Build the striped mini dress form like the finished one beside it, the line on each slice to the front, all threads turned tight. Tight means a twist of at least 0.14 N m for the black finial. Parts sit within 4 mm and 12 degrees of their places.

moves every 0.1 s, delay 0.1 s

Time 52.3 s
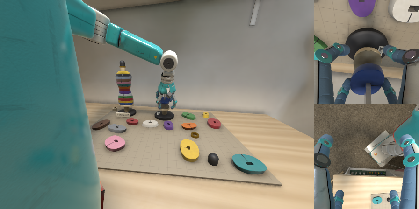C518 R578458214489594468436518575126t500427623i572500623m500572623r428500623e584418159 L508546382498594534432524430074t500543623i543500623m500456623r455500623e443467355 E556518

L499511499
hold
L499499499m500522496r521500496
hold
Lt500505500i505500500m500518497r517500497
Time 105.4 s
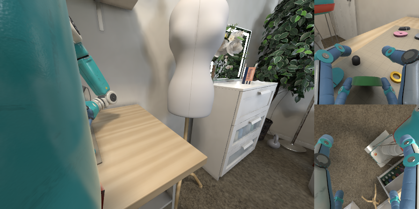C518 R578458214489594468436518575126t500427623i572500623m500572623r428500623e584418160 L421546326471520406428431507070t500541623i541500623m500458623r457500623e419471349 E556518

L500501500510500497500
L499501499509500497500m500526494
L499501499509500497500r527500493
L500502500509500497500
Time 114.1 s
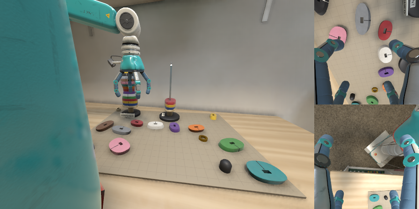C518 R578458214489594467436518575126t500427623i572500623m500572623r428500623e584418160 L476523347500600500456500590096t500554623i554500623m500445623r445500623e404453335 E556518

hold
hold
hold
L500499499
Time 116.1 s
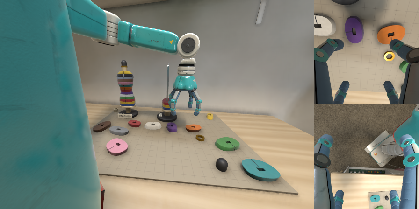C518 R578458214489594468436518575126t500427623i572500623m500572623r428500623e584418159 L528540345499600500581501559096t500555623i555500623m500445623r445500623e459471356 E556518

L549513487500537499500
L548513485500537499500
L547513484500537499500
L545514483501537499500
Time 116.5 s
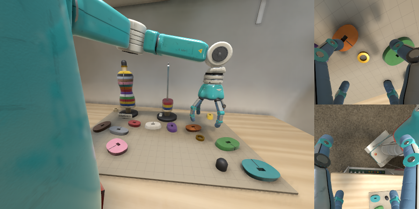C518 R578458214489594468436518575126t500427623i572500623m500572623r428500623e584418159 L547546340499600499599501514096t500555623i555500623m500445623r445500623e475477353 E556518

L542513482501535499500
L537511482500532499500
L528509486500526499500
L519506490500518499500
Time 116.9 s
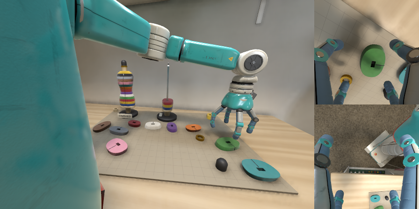C518 R578458214489594468436518575126t500427623i572500623m500572623r428500623e584418159 L565552333499600500593501464096t500555623i555500623m500445623r445500623e494483344 E556518

L509502495500509499500
L502499498
hold
hold
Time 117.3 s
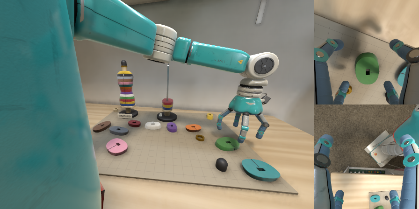C518 R578458214489594468436518575126t500427623i572500623m500572623r428500623e584418159 L569553331500600500588500453096t500555623i555500623m500445623r445500623e499485341 E556518

hold
hold
hold
L499498499
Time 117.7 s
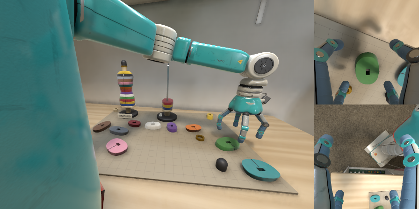C518 R578458214489594468436518575126t500427623i572500623m500572623r428500623e584418159 L569553331500600500588500453096t500555623i555500623m500445623r445500623e499485341 E556518

hold
hold
L499498500
hold
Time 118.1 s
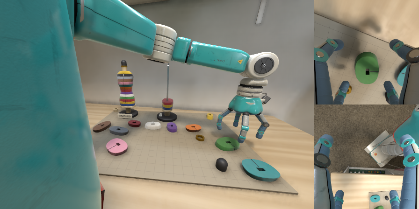C518 R578458214489594468436518575126t500427623i572500623m500572623r428500623e584418159 L569553331500600500588500453096t500555623i555500623m500445623r445500623e499485341 E556518

L499504499
L498515498
L497522498500499500500
L498522499
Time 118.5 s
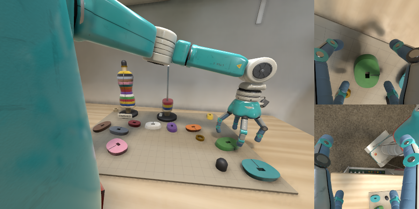C518 R578458214489594468436518575126t500427623i572500623m500572623r428500623e584418159 L568558331500600500588500453096t500555623i555500623m500445623r445500623e499486341 E556518

L499515500
hold
hold
hold
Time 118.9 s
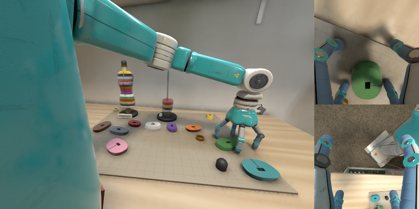C518 R578458214489594468436518575126t500427623i572500623m500572623r428500623e584418159 L568563331500600500589500454096t500555623i555500623m500445623r445500623e499490340 E556518

L500499499t500495500i496500500m500504500r504500500
Lt500488500i488500500m500511500r512500500
Li488500500m500511500
Lt500492500i489500500m500510500r505500500
Li495500500m500499500r499500500
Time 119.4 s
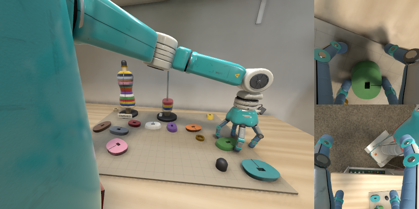C518 R578458214489594468436518575126t500427623i572500623m500572623r428500623e584418159 L568563331500600500589500454079t500544623i547500623m500452623r454500623e499490340 E556518

Lt500507500i498500500m500502500r503500500
Lt500502500i490500499m500511499r512500499
Lt500494499i481500497m500521497r522500496
Lt500485498i475500494m500528494r528500493
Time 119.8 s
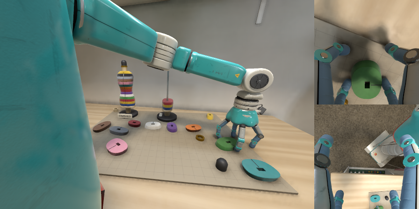C518 R578458214489594468436518575126t500427623i572500623m500572623r428500623e584418159 L568563331500600500589500454079t500546623i541500623m500453623r456500623e499490340 E556518

Li482500495
L499497500t500503500i513500502m500505500r501500500
L499488500m500506500
L499476501500501500500t500507501i517500504m500507500
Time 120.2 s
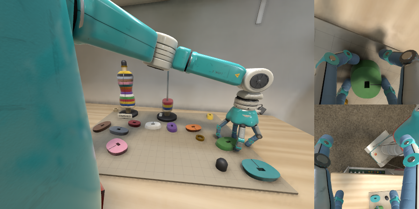C518 R578458214489594468436518575126t500427623i572500623m500572623r428500623e584418159 L568562330500600500589500454072t500539623i534500622m500454623r455500623e499489340 E556518

L497467507500506500500m500508500
L493462513500512500500m500509500r505500501
L490456519500517499500r506500500
L488452522500520500500i501500500m500509499r508500500
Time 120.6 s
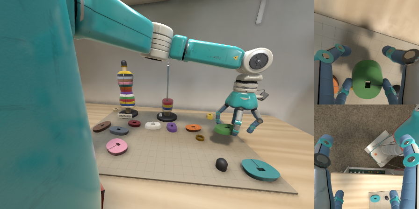C518 R578458214489594468436518575126t500427623i572500623m500572623r428500623e584418159 L566548335500600500582500443072t500542623i541500623m500456623r453500624e497483343 E556518

L487450523500521500500r509500499
L486450523500522500500m500509499r510500499
L484451524500524500500r511500499
L482453525500525500500m500509499r512500499
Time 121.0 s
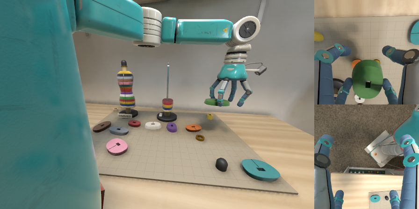C518 R578458214489594468436518575126t500427623i572500623m500572623r428500623e584418159 L561527345500600500559500419072t500542623i542500623m500456623r453500623e489472347 E556518

L480453526500526500500m500510499r513500499
L478455527500527500500
L475457528500530500500r514500498
L473459529500532500500m500511498r515500498
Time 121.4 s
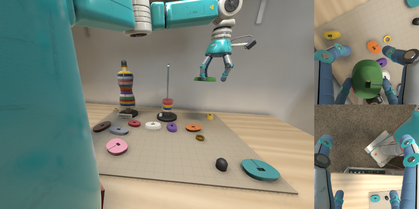C518 R578458214489594468436518575126t500427623i572500623m500572623r428500623e584418159 L551507357500600500522500403072t500542623i542500623m500456623r454500623e481464350 E556518

L469462530500534500500r515500498
L464465532500535500500m500512498r515500498e475485503
L459471534500536500500m500513498r516500498
L455477535501536500500r516500498
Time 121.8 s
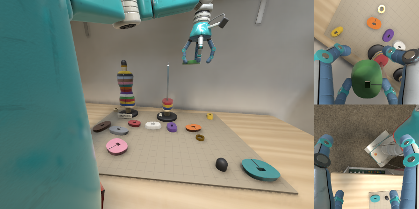C518 R578458214489594468436518575126t500427623i572500623m500572623r428500623e584418159 L534490372500600499465500406073t500542623i542500623m500455623r455500623e468456352 E556518

L453485535501534500500m500514498r517500498
L454491533500530500500m500515498
L462496525500524500500r517500497
L474498517500517500500m500516498r518500497
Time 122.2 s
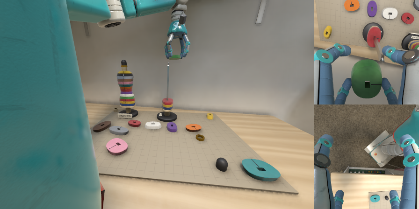C518 R578458214489594468436518575126t500427623i572500623m500572623r428500623e584418159 L517486385500600500431500428073t500542623i542500623m500455623r456500623e457455353 E556518

L486499509500509501500
Lm500517497
Lr519500497
Lm500518497
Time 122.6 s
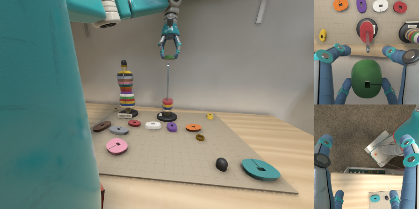C518 R578458214489594468436518575126t500427623i572500623m500572623r428500623e584418159 L512486388500600499423499437073t500542623i542500623m500455623r456500623e453456353 E556518

Lm500519497
Lr520500496
L499500493501499499500m500520497
L498504483501498499500
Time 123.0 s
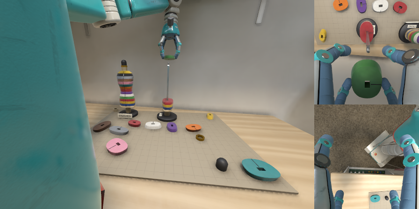C518 R578458214489594468436518575126t500427623i572500623m500572623r428500623e584418159 L512486387500600500423500436073t500542623i542500623m500455623r456500623e452456353 E556518

L496506477500497499500m500521496r521500496
L495505477
L496504482500498499500m500522496
L498502488r522500496
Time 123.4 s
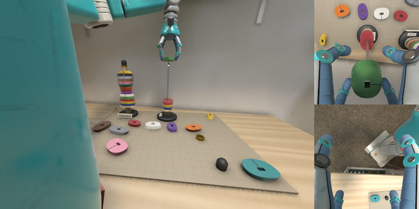C518 R578458214489594468436518575126t500427623i572500623m500572623r428500623e584418160 L511489378501600501425501434073t500542623i542500623m500455623r456500623e445456353 E556518

L499504493r522500495
L500509497m500523495
L499512499r523500495
L499512500m500524495
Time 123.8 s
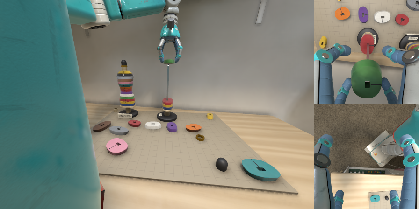C518 R578458214489594468436518575126t500427623i572500623m500572623r428500623e584418160 L511493377501600501426502433073t500542623i542500623m500455623r456500623e444457353 E556518

L499508500
Lm500525495r523500495
Lr524500495
Lm500526494
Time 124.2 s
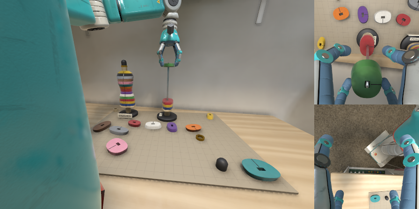C518 R578458214489594468436518575126t500427623i572500623m500572623r428500623e584418160 L511496377501600501426501433073t500542623i542500623m500455623r456500623e443458353 E556518

hold
L499504499501499500500m500527494
L499512499505499499500r525500494
L499518499510500499500m500528494
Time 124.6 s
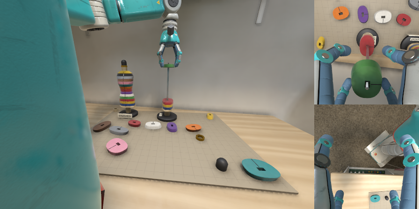C518 R578458214489594468436518575126t500427623i572500623m500572623r428500623e584418159 L511497377502600502426503433072t500542623i542500623m500456623r456500623e443458353 E556518

L499518498514500499500m500528493
L499518498517500499500r526500494
L499518498518500499500m500529493e491499498
L499521499516500499500
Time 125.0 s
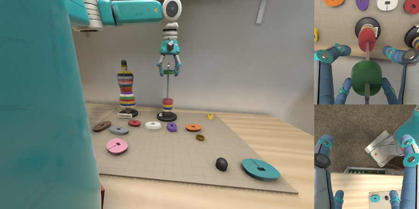C518 R578458214489594468436518575126t500427623i572500623m500572623r428500623e584418160 L511506377503597525426519435072t500542623i542500623m500456623r456500623e438459353 E556518

L499527499512499499500r527500494
L499535499m500529492
L499541499500500500500m500530492
L499543499497500500500r528500493
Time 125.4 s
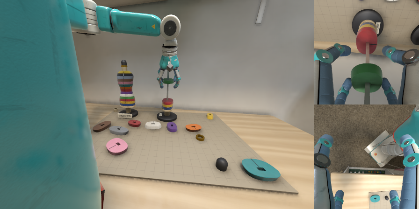C518 R578458214489594468436518575126t500427623i572500623m500572623r428500623e584418159 L511519377504592538427528438072t500542623i542500623m500456623r456500623e437461353 E556518

L499543499496500500500m500530492
L499538499496500500500m500531492
L499529499497500500500r529500493
L499518499
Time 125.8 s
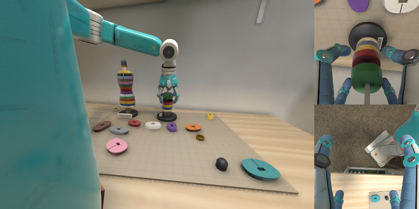C518 R578458214489594468436518575126t500427623i572500623m500572623r428500623e584418159 L511537377504594534426525437072t500542623i542500623m500456623r456500623e438468355 E556518

L499507499
Lm500532491r530500492
hold
hold
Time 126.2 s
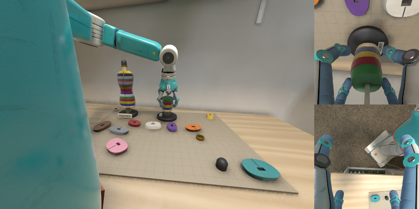C518 R578458214489594468436518575126t500427623i572500623m500572623r428500623e584418160 L511540377504594533426525437072t500542623i542500623m500456623r456500623e439470355 E556518

Lm500533491
L499498500r531500492
hold
hold
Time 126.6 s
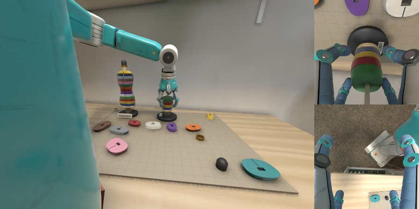C518 R578458214489594468436518575126t500427623i572500623m500572623r428500623e584418160 L511540377504594533426525437072t500542623i542500623m500456623r456500623e439470355 E556518

Lt500505500i505500500m500530492r527500493
Lt500513500i513500500m500521496r519500497
Lt500513500i513500500m500518498r516500498
Lt500509500m500516499r514500499
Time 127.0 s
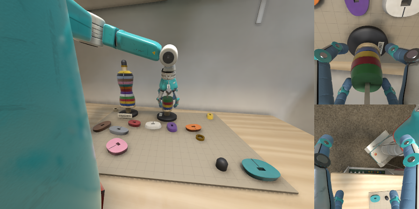C518 R578458214489594468436518575126t500427623i572500623m500572623r428500623e584418160 L511540377504594533426525437080t500550623i549500623m500456623r456500623e439470355 E556518

Lm500514499r512500500
Li502500500m500512499r510500500
Lm500510500r508500500
Lm500508500r506500500
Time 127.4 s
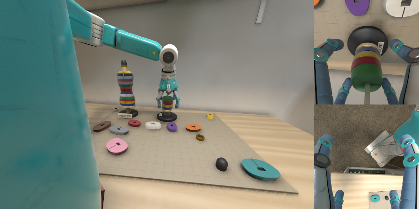C518 R578458214489594468436518575126t500427623i572500623m500572623r428500623e584418160 L511540377504594533426525437087t500556623i555500623m500455624r455500624e439470355 E556518

Lm500506500r504500500
Lm500504500r502500500
Lm500502500r500500499
Lm500500499r498500500
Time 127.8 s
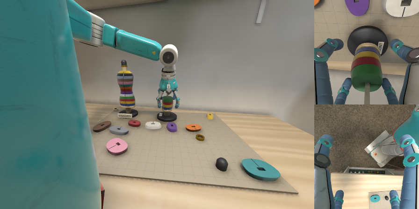C518 R578458214489594468436518575126t500427623i572500623m500572623r428500623e584418160 L511540377504594533426525437088t500556623i556500623m500455624r454500624e439470355 E556518

Lm500498500r497500500
Lm500497500r495500500
Lm500496500r494500500
Lm500495500r494500500
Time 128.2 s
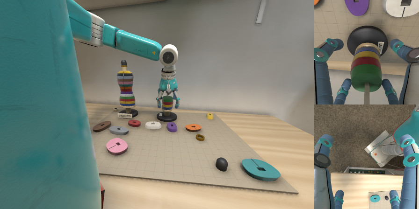C518 R578458214489594468436518575126t500427623i572500623m500572623r428500623e584418159 L511540377504594533426525437091t500556623i556500623m500452624r450500624e439470355 E556518

Lm500494499r495500499
Lm500495499
Lm500496499
Lr499500500
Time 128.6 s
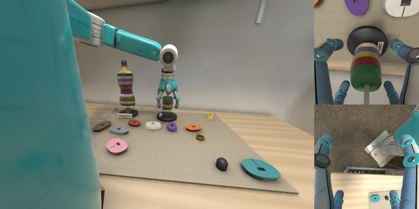C518 R578458214489594468436518575126t500427623i572500623m500572623r428500623e584418159 L511540377504594533426525437097t500556623i556500623m500445623r445500623e439470355 E556518

L499497498m500499500
L499489492
L499481483499499500500
L498484467498493501500
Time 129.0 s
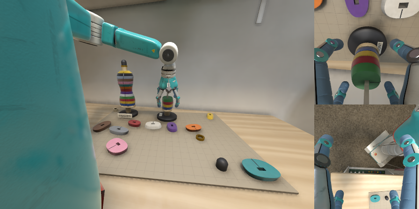C518 R578458214489594468436518575126t500427623i572500623m500572623r428500623e584418159 L510537375504594533427525437098t500556623i556500623m500444623r444500623e439469355 E556518

L496492456498485501500
L496498456497475500500e514499502
L496501461495466499500
L496503467495462499500
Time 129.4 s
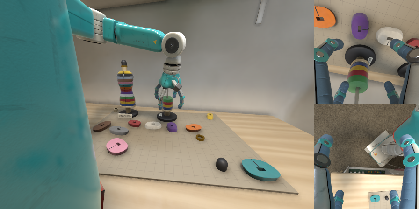C518 R578458214489594468436518575126t500427623i572500623m500572623r428500623e584418160 L509535357495596529448522418098t500556623i556500623m500444623r444500623e442468355 E556518

L495504472495461499500
L495504478495461497500
L495503483496460497500
L495503488497461497500
